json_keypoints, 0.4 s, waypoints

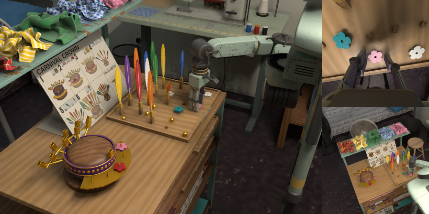R 555 -112 32, 0 -1 -100, -20 -98 1, 48. Base. Camera 154 1132 874, 35 -76 -56, -91 -42 1
{"arm": {"points": [554.7, -111.0, 151.7, 562.1, -78.6, 31.5, 548.5, -145.0, 31.9]}, "base": [0.0, 0.0, 0.000]}

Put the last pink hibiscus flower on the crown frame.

{"arm": {"points": [553.3, -110.8, 147.7, 557.7, -97.6, 27.7, 552.2, -124.8, 27.7]}, "base": [-0.1, 0.1, 0.000]}
